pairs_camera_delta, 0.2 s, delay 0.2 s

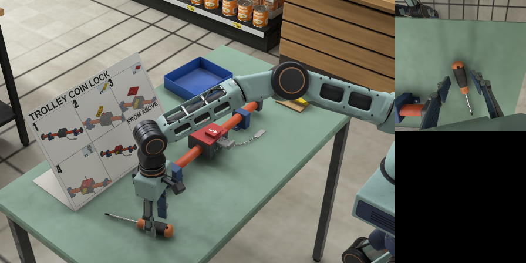R -107 234 1500, 1 78 62, -38 58 -72, 60. Base. Camera 2025, -1 -78 -63

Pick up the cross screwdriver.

position x=+0 y=+8 z=+6 rotation rx=+0.0 ry=+0.1 rz=+0.4
